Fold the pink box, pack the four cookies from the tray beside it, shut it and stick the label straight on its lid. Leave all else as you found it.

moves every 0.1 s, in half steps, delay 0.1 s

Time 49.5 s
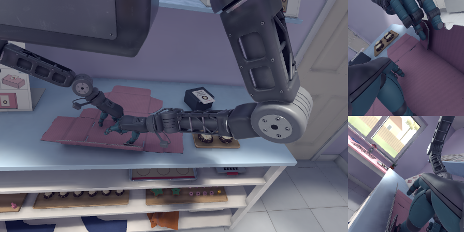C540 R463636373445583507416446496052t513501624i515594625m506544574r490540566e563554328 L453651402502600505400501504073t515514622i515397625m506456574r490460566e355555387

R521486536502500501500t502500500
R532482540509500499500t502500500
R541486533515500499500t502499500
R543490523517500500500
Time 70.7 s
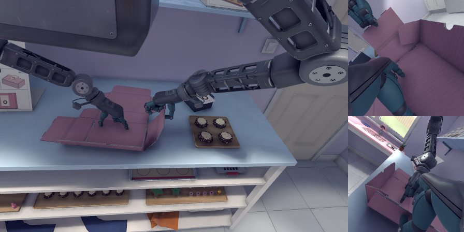C540 R501626394478598500402478501029t516517607i516577607m506544574r490540566e587529349 L453651403502600505400502504071t515513622i516399625m506456574r490460566e355554387

R559554497
R537538497500500496500
R518518498
Li501510502
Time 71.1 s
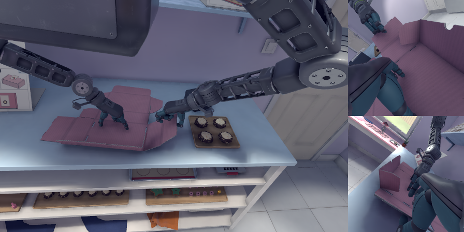C540 R509634394481598500402481501029t516516607i516577607m506544574r490540566e586531348 L453651403502600505400502504071t515513622i516399625m506456574r490460566e355554387

hold
Li500510502
hold
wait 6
R498500499e506490519 Li501510502
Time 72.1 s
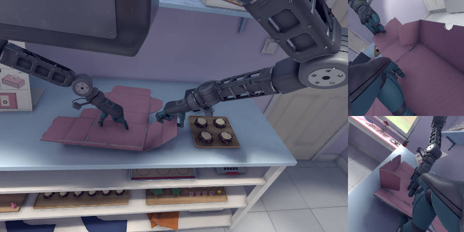C540 R509634394481598500402481501029t516516607i516577607m506544574r490540566e586531348 L453651402502600505400502504071t515513622i515399625m506456574r490460566e355554388

Re510482531
Re510478536 Lt501495501
Re507480533
Re506482530 Li502510502
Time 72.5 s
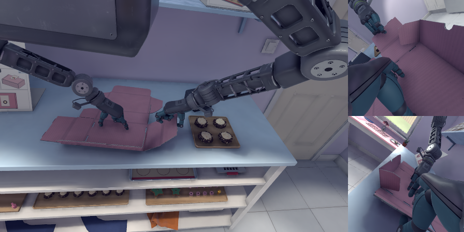C540 R509633394481598500402481501029t516516607i516577607m506544574r490540566e588527354 L453651402502600505400502504071t515513622i515399625m506456574r490460566e355554387

Re504484529
Re504484529
Re502484529
Re501486526
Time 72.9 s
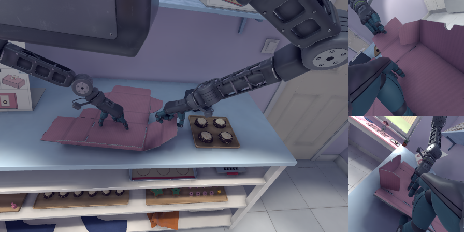C540 R509634394481598500402481501029t516516607i516577607m506544574r490540566e589524360 L453651403502600505400502504071t515514622i516399625m506456574r490460566e355554387

Re501486526
R500500500e500486528
Re500486528
Re498486527
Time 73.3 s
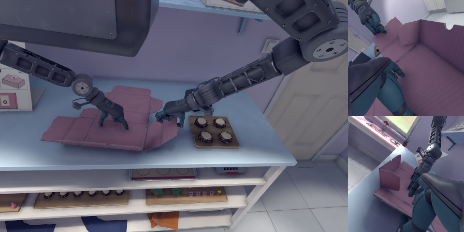C540 R509633394481598500402481501029t516516607i516577607m506544574r490540566e589521366 L453651403502600505400502504071t515514622i516399625m506456574r490460566e355554387

Re497490525 Li501510502
hold
hold
hold
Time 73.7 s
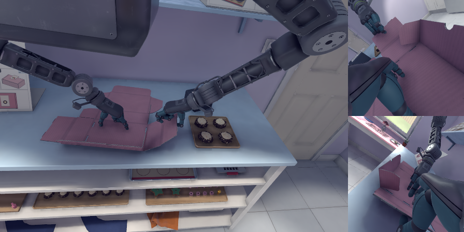C540 R509633394481598500402481501029t516516607i516577607m506544574r490540566e588519369 L453651403502600505400502504071t515514622i516399625m506456574r490460566e355554387

Lt500494501
R516488502501500498500
R547464507498500493500 Li501510502
R545444511497500492500t499497502i499503503 Li500510502
R505436515496500500500
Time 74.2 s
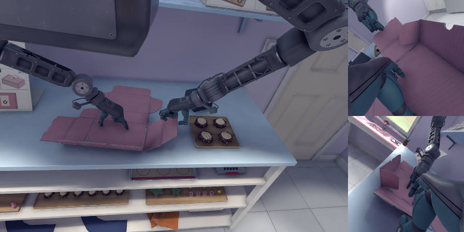C540 R516627395485599499401485501030t515516607i516578608m506544574r490540566e591513366 L453651403502600505400502504071t515514622i515399625m506456574r490460566e354554387

R463448514495498507500t499496505i499505506 L489496494500500496500t499493502i500511503
R447470510497498507500 L483450489500498489500t500493502
R441488508497500507500t500495508i500504507 L475408482502496484500t500494502i501509502
R441498508498500506500i500503505 L470390472504498478500t500500501i500494499
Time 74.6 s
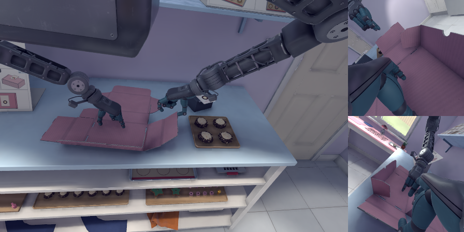C540 R507620397480598497402480501038t514511613i515584615m506544574r490540566e591512369 L450642401508600506400508503059t515507624i516410627m506456574r490460566e347551385

R443498509500500504500t500495508i500505508 L460410448509500476500t500500501i499491498
R444498507 L449438421516504474500i499490498
R445498505t500496505i500504506e479512544 L439462396521506474500t501495501i500499500
R444500507t501497504e476508551 L437476391523506472500t500489502i500508502m500500498r500500499
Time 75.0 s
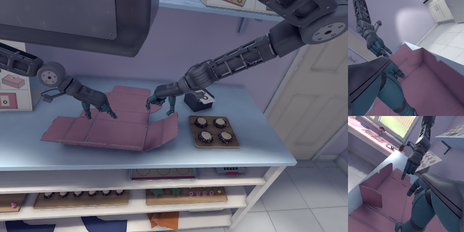C540 R496620399478598497402478501046t515505621i515590623m506544574r490540566e587515376 L441628387525596515403524506063t515506625i515400626m506456574r490460566e330541371

R443500509503500499500t501495503i500504502 L435482390523506472500t500496500i500503500m500501500r500500501
R442500506503500497500t502496502 L435484388523508472500t500500499i500499499m500500501r500500501
R440502505504500495500t502493500i501505500 L437488391526508471500t500501498i500496498m500500501r500500501
R440506507505500493500t499495500 L437496395528508472500t500499499i500496498
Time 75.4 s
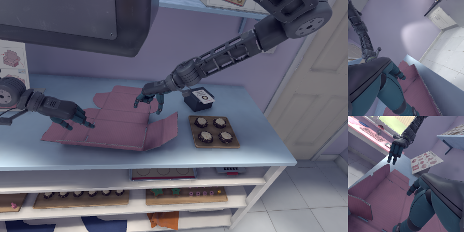C540 R484620400480598498402480500054t516500625i515595625m506544574r490540566e580515390 L429623366544585528410541516055t515501625i515407627m506457574r490460566e320532354

R441512503507500492500t498494500i500505500 L451520415528506476500i500496498e496494466
R443522504512502490500 L473554453529506485500t500498500i500494498
R446538501515502489500t500495500i500505500e392496594 L497580490529504492500t500488501i500503501m500500499r500500498
R449554500518502486500e397528564 L507588509527502497500t500500501i500495498m500500501r500500499
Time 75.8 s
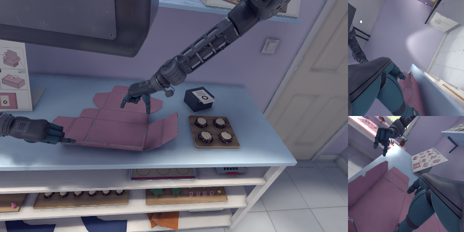C540 R473624401487599506401487500064t515493624i515600625m506544574r490540566e561511412 L423631356555572542416547528051t515497624i515407627m506456574r490460566e323536349

R449578494523502485500t500495499i500505499e411564531 L508568512519500501500t500502500i500496498m500500501
R450600492527502485500i500503499e425600500 L505536508i500497498r500500501
R457604490526502486500t500497499i500502499e452614469 Li500502499
R471586491520502493500e482600451 Lt500488500i500513501m500500498r500500499
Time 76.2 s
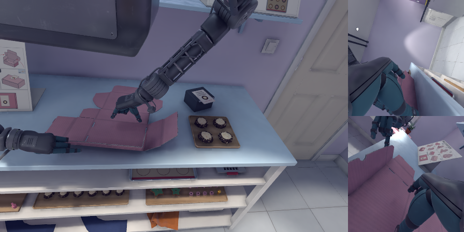C540 R463642401497597522400497500070t515488623i515603625m506544574r490540566e546528413 L424640357555568548416544532053t515499624i515405625m506456575r490460566e328543348

R488562498e503574448 Lt500501500i500502500m500500499r500499500
R497546501504500500500i500504499e512552456 Lr500500501
R500530500e510534467 Lr500500501
hold
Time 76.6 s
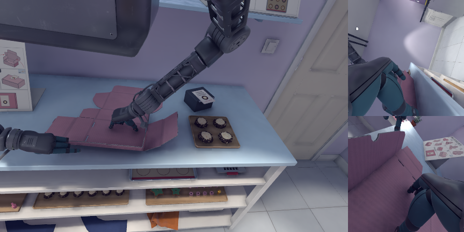C540 R461652400498596527400498500072t513486622i514602625m506544574r490540566e547540405 L424640357555568548416544532052t515499625i515408625m506456574r490460566e328543348

Rt502502501i501504499 Li500499500
R504510501t503502501i502504499
Rt503503501i502504498
Ri502504499
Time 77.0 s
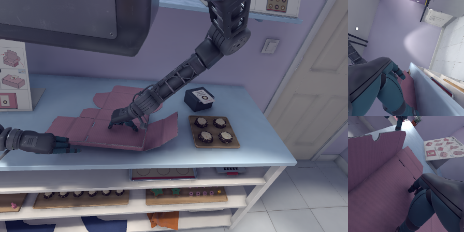C540 R461652400499596527400499500073t513486622i514605624m506544574r490540566e547540405 L424640357555568548416544532053t515500625i515407625m506456574r490460566e328543348

R504510501t504503501 L497500507502500501500
R504512501t504504502 L491502529504500500500
R504514501t505504502i502503499e511516483 L488498549504500500500
Rt505505502e512516481 L490488556
